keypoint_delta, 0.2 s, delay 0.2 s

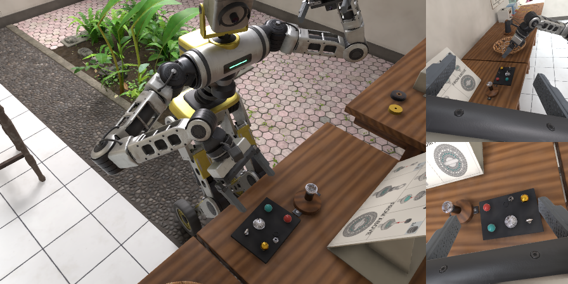R 88 656 482, 60 73 -33, -63 18 -75, 110. L 293 408 899, -38 19 -90, -80 41 43, 110. Base. Camera 835, -2 71 70, 100 2 0

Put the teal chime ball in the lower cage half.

R536544531491513497500484485 L500499500 B500500500
